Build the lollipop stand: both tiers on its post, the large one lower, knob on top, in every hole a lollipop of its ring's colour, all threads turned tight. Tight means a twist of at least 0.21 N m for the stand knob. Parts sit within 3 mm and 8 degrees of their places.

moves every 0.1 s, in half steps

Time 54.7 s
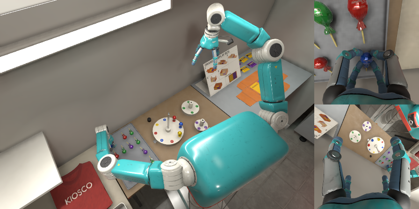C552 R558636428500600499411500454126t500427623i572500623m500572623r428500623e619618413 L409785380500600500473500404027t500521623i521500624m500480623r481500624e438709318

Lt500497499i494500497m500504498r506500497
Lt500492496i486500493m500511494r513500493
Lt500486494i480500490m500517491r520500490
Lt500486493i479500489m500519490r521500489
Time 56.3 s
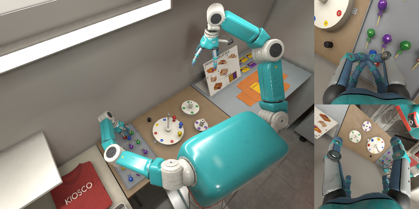C552 R558636428500600499411500454126t500427623i572500623m500572623r428500623e619618413 L443768398552585499519487403005t500510619i507500618m500492619r494500618e444710333

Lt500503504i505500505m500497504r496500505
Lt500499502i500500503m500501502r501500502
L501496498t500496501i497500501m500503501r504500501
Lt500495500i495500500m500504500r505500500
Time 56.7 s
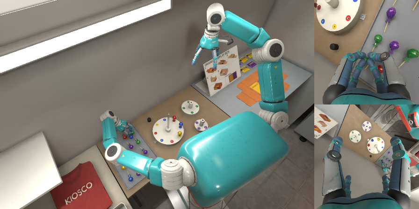C552 R558636428500600499411500454126t500427623i572500623m500572623r428500623e619618413 L446767399555584499520486403010t500513623i511500624m500489623r490500623e444710334

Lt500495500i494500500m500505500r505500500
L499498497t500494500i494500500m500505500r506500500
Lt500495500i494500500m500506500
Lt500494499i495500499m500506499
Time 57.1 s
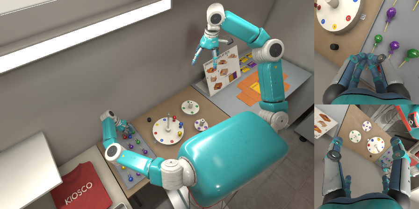C552 R558636428500600499411500454126t500427623i572500623m500572623r428500623e619618413 L446767399555584499520486403003t500508625i507500625m500491625r493500625e444710334

Lt500494497i491500496m500509496r509500495
Li491500495m500509495
L499496497501506506500t500500498i497500497m500503497r502500497
L499492497503512509500t500510499i510500498m500491498r490500498
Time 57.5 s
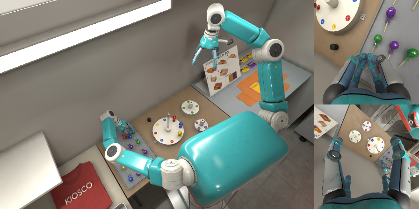C552 R558636428500600499411500454126t500427623i572500623m500572623r428500623e619618413 L446767399553585499519487403002t500508624i506500625m500492625r494500625e444710334

L497490498506520516500t500517499i518500499m500483499r482500499
L495490497509528526500t500516499i518500499m500483499r482500499
L495492497512536532500
L493496496513540535500t500504500
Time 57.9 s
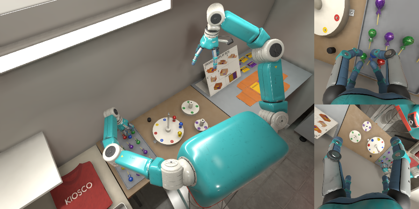C552 R558636428500600499411500454126t500427623i572500623m500572623r428500623e619618413 L444766399537593495500495400034t500524623i523500623m500477623r478500623e442707332

L493504496511542537500
L492510497514542536500
L495512497511538529500
L498514496508528524500
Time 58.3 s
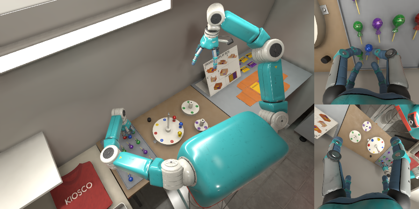C552 R558636428500600499411500454126t500427623i572500623m500572623r428500623e619618413 L442768398510599497470500405038t500526623i525500623m500474623r475500623e440705328

L501510498505518518500
L501508498505512511500
L499502497504508505500
L499500497501502503500
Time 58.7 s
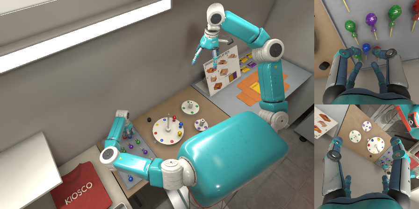C552 R558636428500600499411500454126t500427623i572500623m500572623r428500623e619618413 L441771398501600500460500408038t500526623i526500623m500474623r475500623e440706327

hold
L503498499500500500500
hold
hold
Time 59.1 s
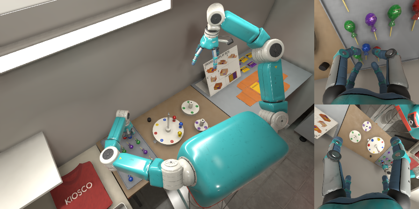C552 R558636428500600499411500454126t500427623i572500623m500572623r428500623e619618413 L442771398500600499460500408038t500526623i526500623m500474623r475500623e440706327

L501500496503512502500
L502506494505524503500
L502514494507532504500
L504520493508536506500
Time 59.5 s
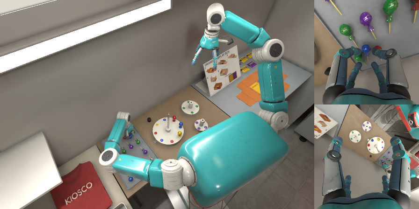C552 R558636428500600499411500454126t500427623i572500623m500572623r428500623e619618413 L442773398498600503446502416038t500526623i526500623m500474623r475500623e439706325

L503524492510538507500
L502524494508538506500
L502524494507534504500
L503522495507528504500
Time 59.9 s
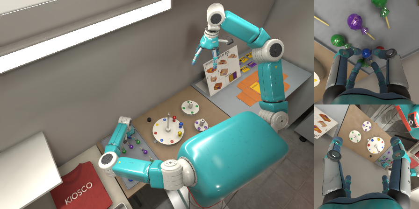C552 R558636428500600499411500454126t500427623i572500623m500572623r428500623e619618413 L442779397496599511423504436038t500526623i526500623m500474623r475500623e439708321

L502522497505518503500
L500518500503510502500e502504501
L499516502e502502504
L499512502
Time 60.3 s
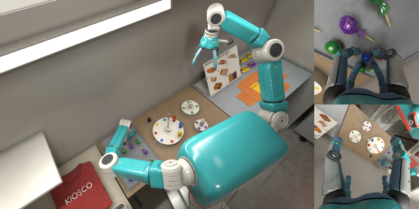C552 R558636428500600499411500454126t500427623i572500623m500572623r428500623e619618413 L442784397495599513419504441038t500526623i526500623m500474623r475500623e439710320

L502510501
L500508500
hold
L501502498
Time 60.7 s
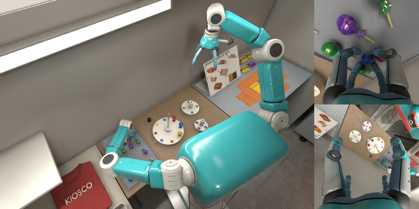C552 R558636428500600499411500454126t500427623i572500623m500572623r428500623e619618413 L442785397495599513419504441038t500526623i526500623m500474623r475500623e440711321

hold
Lr499500501
hold
hold
L505500496497496498500t500498499i498500499m500502499r501500500
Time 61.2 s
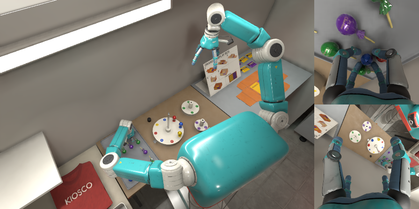C552 R558636428500600499411500454126t500427623i572500623m500572623r428500623e619618413 L442785397495599513419504441038t500526623i526500623m500474623r475500623e440711321

L508500496495488497500t500494498i492500498m500508498r507500498
L511500495493480496500t500490496i487500495m500513495r513500495
L509496494493474496500t500489496i485500494m500515494r515500494
L508496491492470494500t500503502i504500502m500496502r497500502
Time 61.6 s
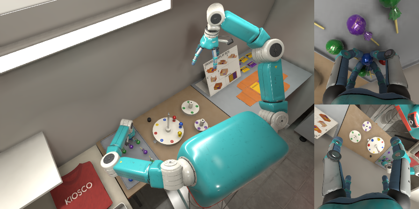C552 R558636428500600499411500454126t500427623i572500623m500572623r428500623e619618413 L443786396496599509426503432026t500520621i519500621m500481621r480500621e440712322

L508498491492466494500t500505503i506500503r495500503
L508500491492464494500t500505502i506500503m500494503r494500503
L507500493492468494500m500497501r497500501
L505500496493476496500t500500499i501500500m500499500
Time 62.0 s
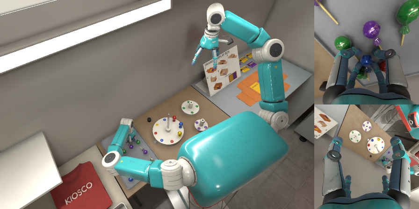C552 R558636428500600499411500454126t500427623i572500623m500572623r428500623e619618413 L445786394499600501448501414035t500525624i525500624m500476624r475500624e441713324

L504498498497482498500i499500499r501500499
L501498498498488499500t500499500m500501500
L501498498
hold
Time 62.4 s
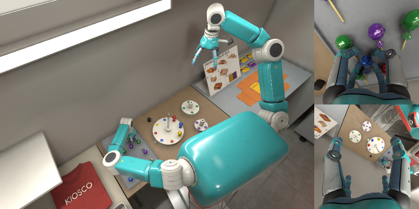C552 R558636428500600499411500454126t500427623i572500623m500572623r428500623e619618413 L445786394500600499457500410034t500524623i524500623m500476623r476500623e442713325

hold
hold
hold
hold
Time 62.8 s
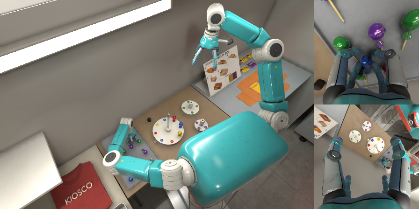C552 R558636428500600499411500454126t500427623i572500623m500572623r428500623e619618413 L445786394500600499456500410034t500524623i524500623m500476624r476500623e442713325

hold
hold
hold
hold
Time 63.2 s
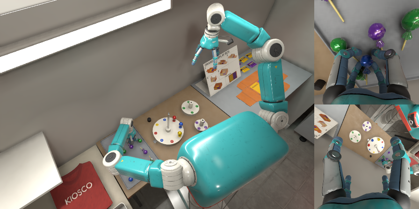C552 R558636428500600499411500454126t500427623i572500623m500572623r428500623e619618413 L445786394500600499456500410034t500524623i524500623m500476624r476500623e442713325

hold
hold
hold
hold
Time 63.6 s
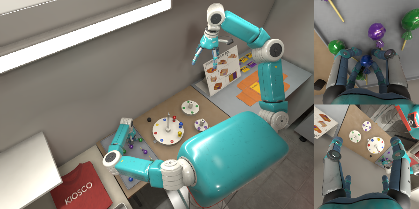C552 R558636428500600499411500454126t500427623i572500623m500572623r428500623e619618413 L445786394500600499456500410034t500524623i524500623m500476624r476500623e442713325

hold
hold
hold
hold
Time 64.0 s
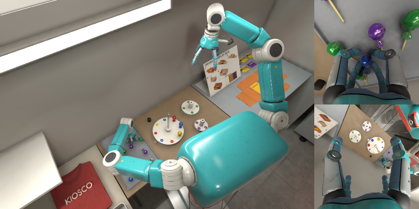C552 R558636428500600499411500454126t500427623i572500623m500572623r428500623e619618413 L445786394500600499456500410034t500524623i524500623m500476624r476500623e442713325

hold
hold
hold
hold
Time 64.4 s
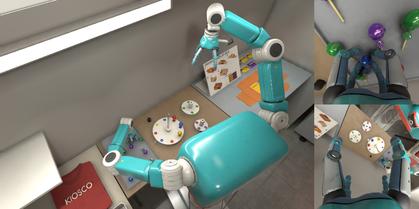C552 R558636428500600499411500454126t500427623i572500623m500572623r428500623e619618413 L445786394500600499456500410034t500524623i524500623m500476624r476500623e442713325

hold
hold
hold
hold
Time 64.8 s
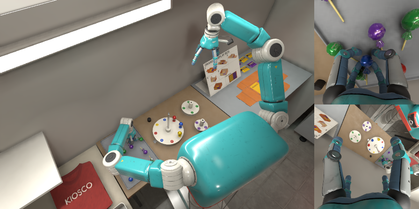C552 R558636428500600499411500454126t500427623i572500623m500572623r428500623e619618413 L445786394500600499456500410034t500524623i524500623m500476624r476500623e442713325

hold
hold
hold
hold
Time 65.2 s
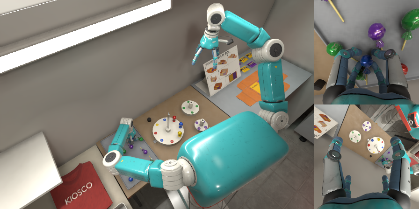C552 R558636428500600499411500454126t500427623i572500623m500572623r428500623e619618413 L445786394500600499456500410034t500524623i524500623m500476624r476500623e442713325

hold
hold
hold
hold
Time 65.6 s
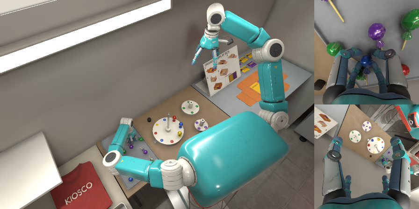C552 R558636428500600499411500454126t500427623i572500623m500572623r428500623e619618413 L445786394500600499456500410034t500524623i524500623m500476624r476500623e442713325

hold
hold
hold
hold
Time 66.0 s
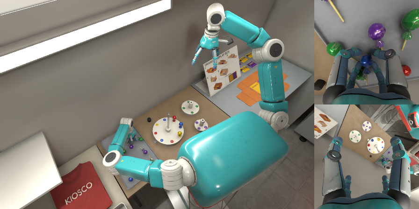C552 R558636428500600499411500454126t500427623i572500623m500572623r428500623e619618413 L445786394500600499456500410034t500524623i524500623m500476624r476500623e442713325

hold
hold
hold
hold
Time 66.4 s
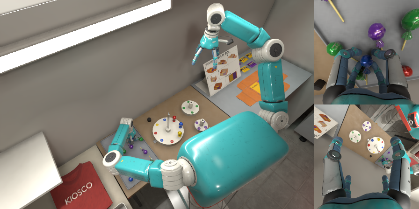C552 R558636428500600499411500454126t500427623i572500623m500572623r428500623e619618413 L445786394500600499456500410034t500524623i524500623m500476624r476500623e442713325

hold
hold
hold
hold
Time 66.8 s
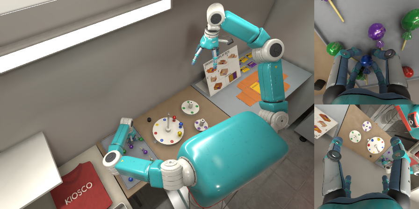C552 R558636428500600499411500454126t500427623i572500623m500572623r428500623e619618413 L445786394500600499456500410034t500524623i524500623m500476624r476500623e442713325

hold
hold
hold
hold
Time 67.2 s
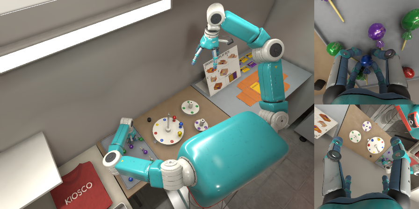C552 R558636428500600499411500454126t500427623i572500623m500572623r428500623e619618413 L445786394500600499456500410034t500524623i524500623m500476624r476500623e442713325

hold
hold
hold
hold
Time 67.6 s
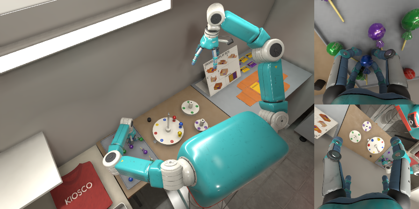C552 R558636428500600499411500454126t500427623i572500623m500572623r428500623e619618413 L445786394500600499456500410034t500524623i524500623m500476624r476500623e442713325

hold
hold
hold
hold
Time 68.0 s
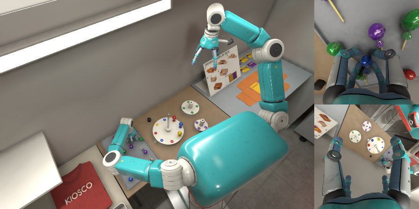C552 R558636428500600499411500454126t500427623i572500623m500572623r428500623e619618413 L445786394500600499456500410034t500524623i524500623m500476624r476500623e442713325

hold
hold
hold
hold
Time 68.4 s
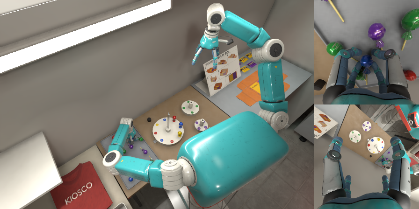C552 R558636428500600499411500454126t500427623i572500623m500572623r428500623e619618413 L445786394500600499456500410034t500524623i524500623m500476624r476500623e442713325

hold
hold
hold
hold
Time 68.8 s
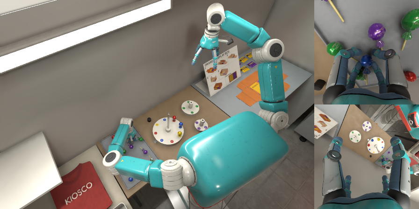C552 R558636428500600499411500454126t500427623i572500623m500572623r428500623e619618413 L445786394500600499456500410034t500524623i524500623m500476624r476500623e442713325

hold
hold
hold
hold
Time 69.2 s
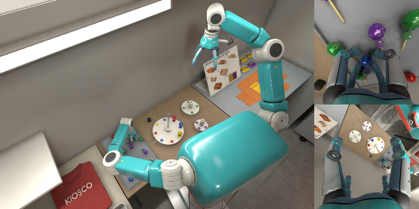C552 R558636428500600499411500454126t500427623i572500623m500572623r428500623e619618413 L445786394500600499456500410034t500524623i524500623m500476624r476500623e442713325

hold
hold
hold
hold
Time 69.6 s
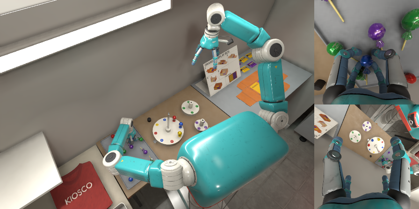C552 R558636428500600499411500454126t500427623i572500623m500572623r428500623e619618413 L445786394500600499456500410034t500524623i524500623m500476624r476500623e442713325

hold
hold
hold
hold
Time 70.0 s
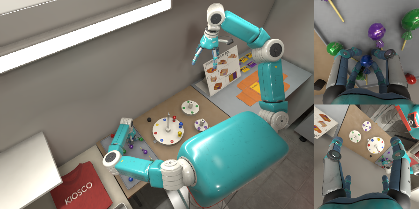C552 R558636428500600499411500454126t500427623i572500623m500572623r428500623e619618413 L445786394500600499456500410034t500524623i524500623m500476624r476500623e442713325

hold
hold
hold
L501496498506500502500
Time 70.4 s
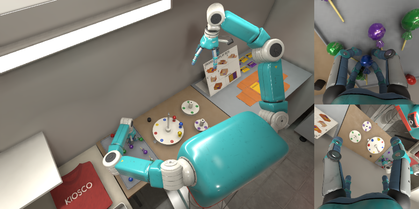C552 R558636428500600499411500454126t500427623i572500623m500572623r428500623e619618413 L445786394500600499456500410034t500524623i524500623m500476624r476500623e442713325

L500494500514500505500
L498494499522500507500
L498494499525500510500
L499494502523500508500
